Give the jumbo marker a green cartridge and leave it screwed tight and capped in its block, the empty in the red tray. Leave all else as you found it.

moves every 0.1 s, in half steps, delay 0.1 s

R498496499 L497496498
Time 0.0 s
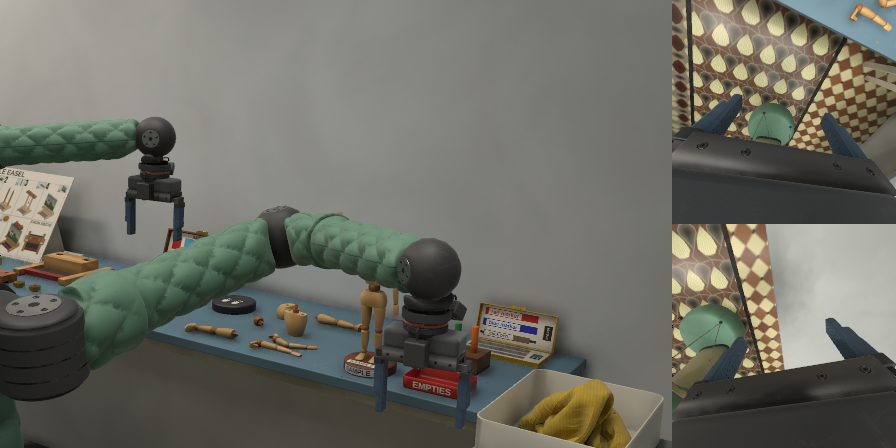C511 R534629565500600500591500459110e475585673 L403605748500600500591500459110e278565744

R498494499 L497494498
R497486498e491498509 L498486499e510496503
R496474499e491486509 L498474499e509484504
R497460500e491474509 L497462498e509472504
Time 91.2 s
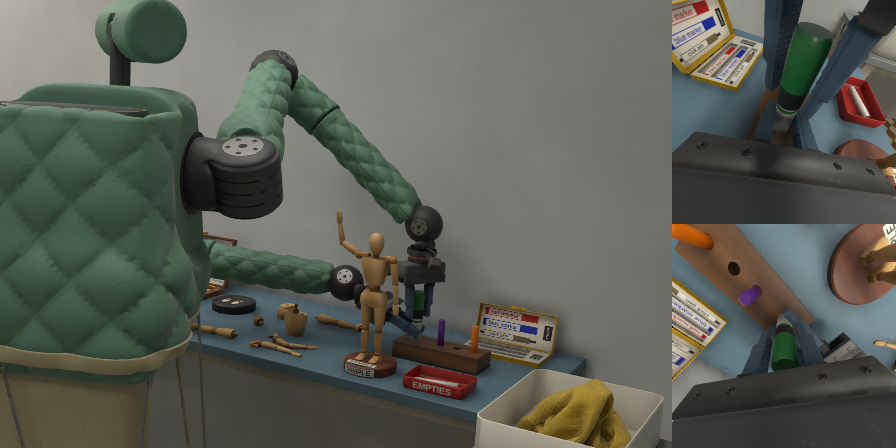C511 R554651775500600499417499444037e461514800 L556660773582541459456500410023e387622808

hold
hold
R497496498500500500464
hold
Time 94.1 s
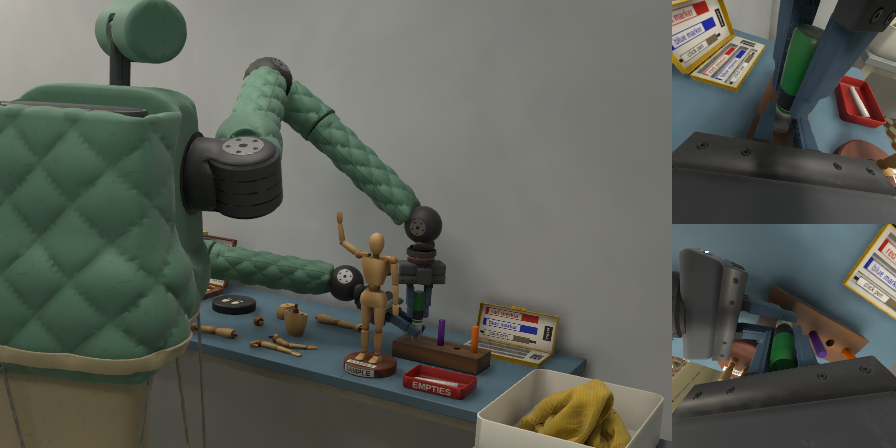C511 R554651775500600500600500506027e458518802 L556660773582541459456500410023e387622808

R499496497498612499500
R499496497498614499500e497516505
R499496497498612499500
R499496497498612499500e499518506
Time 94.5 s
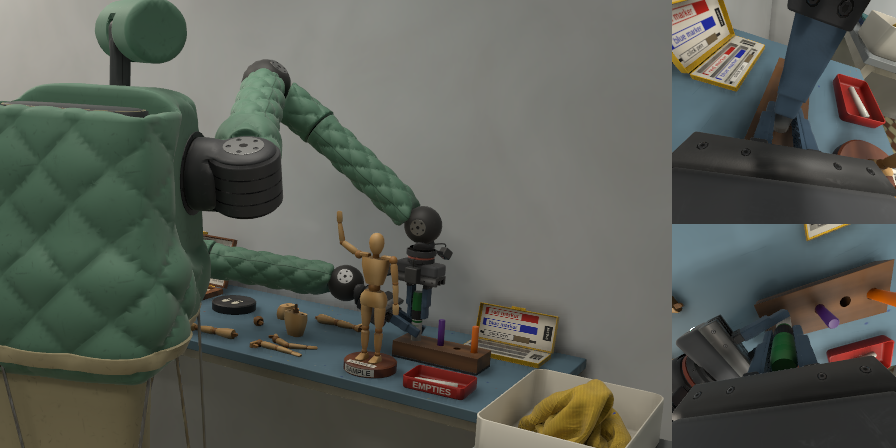C511 R554651775500600500575499433027e457519802 L556660773582541459456499410023e387622808

R498496496498612499500e499516506
R498496496498608499500
R497496498500570500500
R498496499500530500500
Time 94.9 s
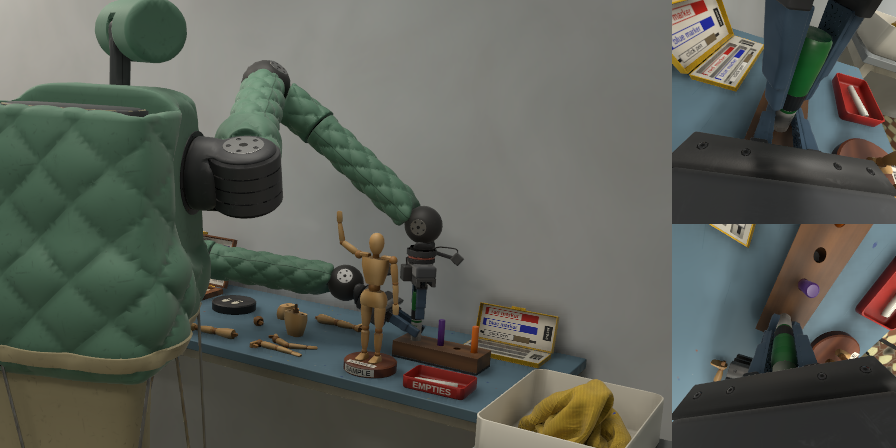C511 R554651775500600499507499400026e456520802 L556660773581541458455500411023e386622808

hold
hold
R497496498500504500516 L498496499501496498523
hold
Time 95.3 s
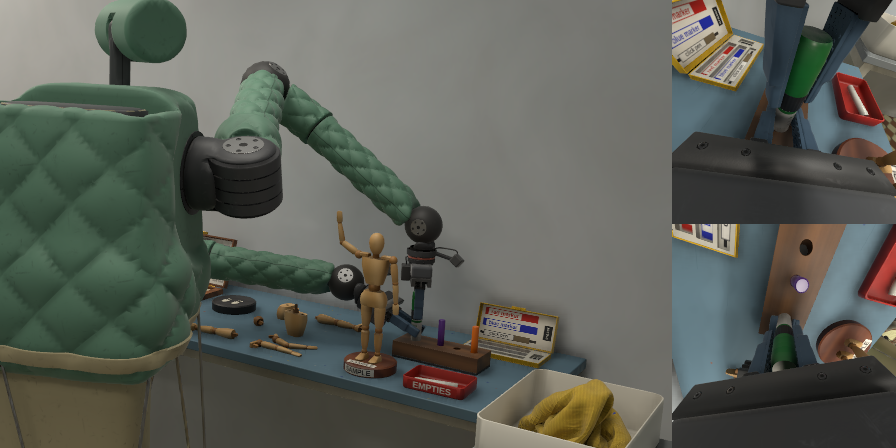C511 R554651775500600499495499400026e456520802 L556660773581541458454500411023e387622808

hold
hold
R499492497 L496494500
R499472497 L480488507
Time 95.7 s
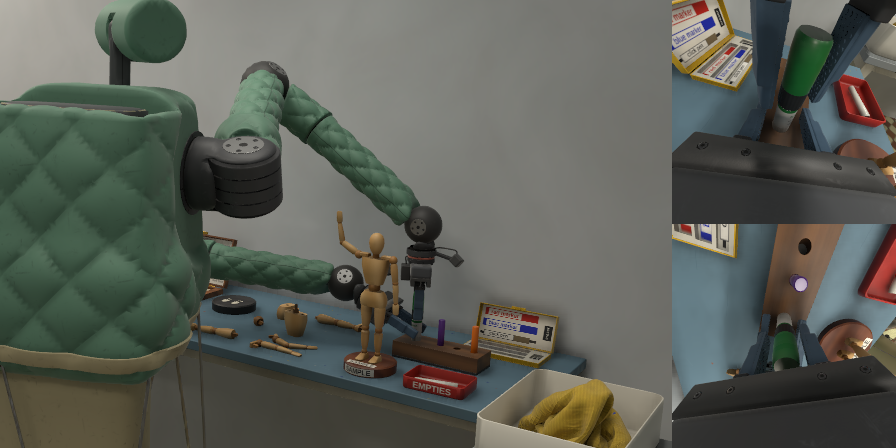C511 R554651775500600499494499400042e456520802 L556660773582541459456500410046e386622808

R498446499e488476493 L463478516
R496420500e480462486 L442466524
R497406498e475456483 L429460531
R498402499e473458482 L424458535
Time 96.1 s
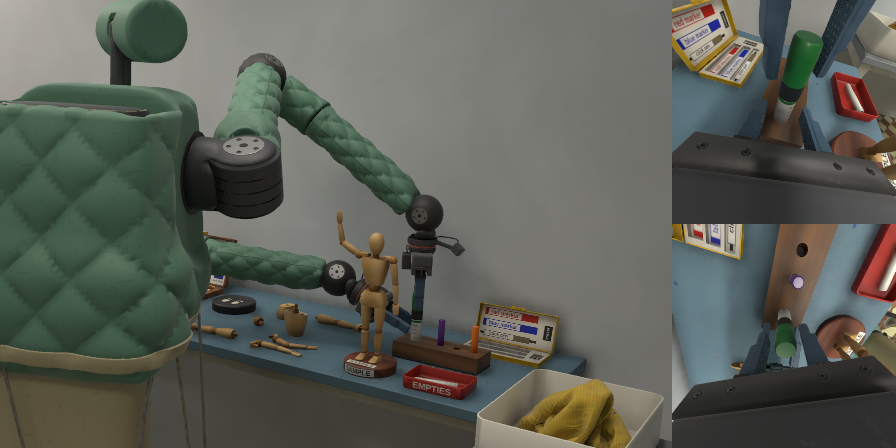C511 R554642775500600499494499400042e453514800 L550657776582541460456500410046e380619812

R498406499e472462484 L430458533
R499418497e476470486 L443462527
R499430497e481478489 L454472520
R498458499e489492496 L473482507
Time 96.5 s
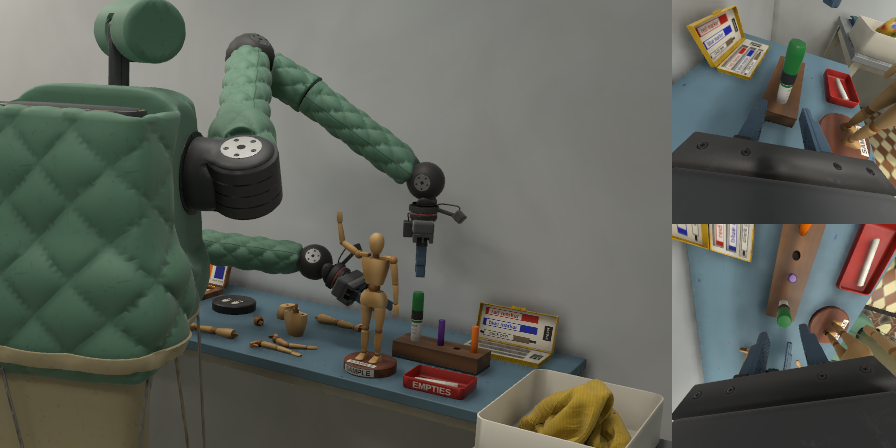C511 R553624775500600499494499400042e447504796 L536649783582541460456500410046e366615818

Re496504502
hold
R499498497
L498496499
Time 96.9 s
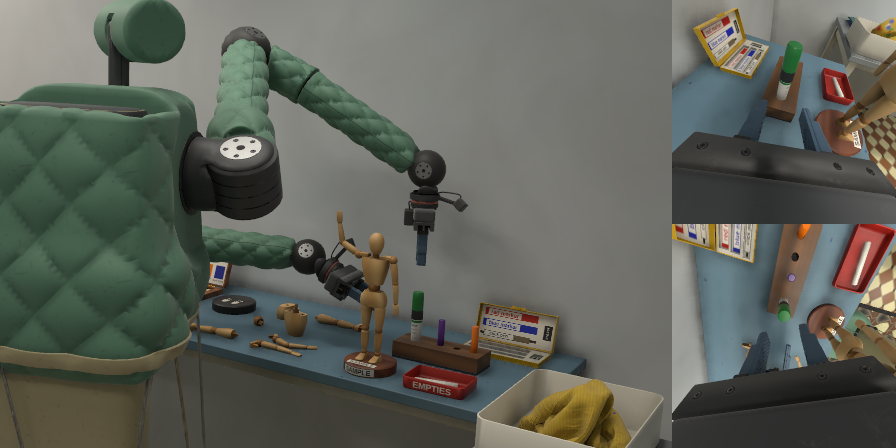C511 R554619775500600499494499400042e446501794 L532648785582541460456500410046e363614819

hold
L497496498
R498496499
hold
hold
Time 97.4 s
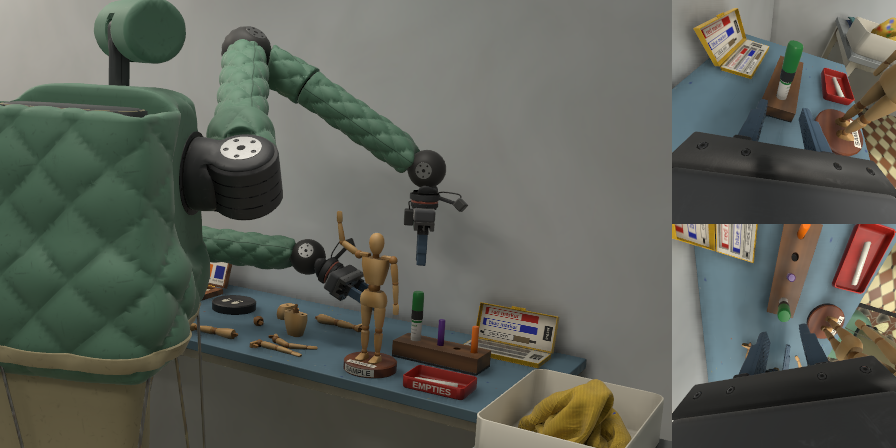C511 R554619775500600499494499400042e446501794 L532648785582541460456500410046e362614819

hold
hold
hold
hold
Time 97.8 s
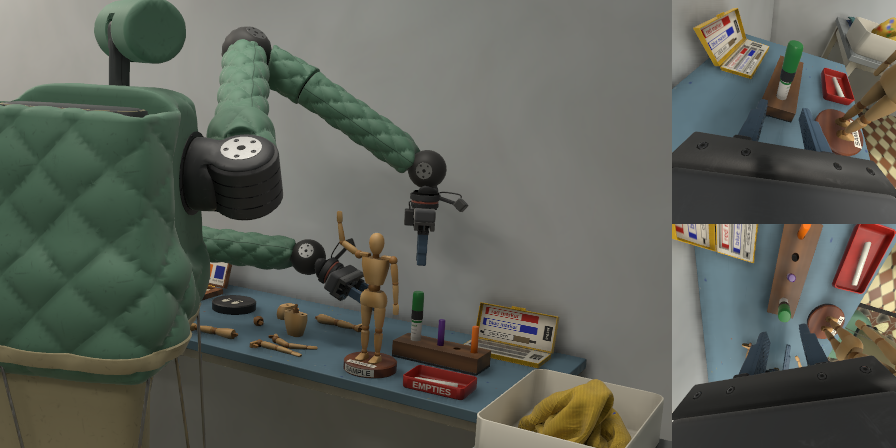C511 R554619775500600499494499400042e446501794 L532648785582541460456500410046e363614819

hold
hold
hold
hold
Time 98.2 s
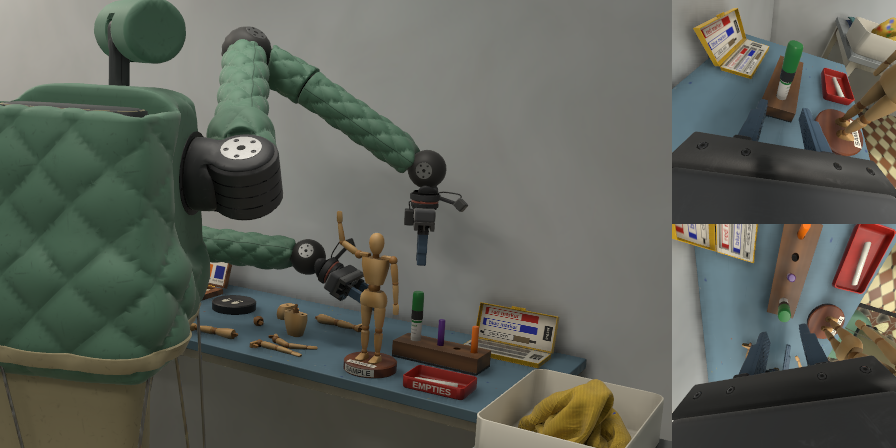C511 R554619775500600499494499400042e446501794 L532648785582541460456500410046e363614819

done
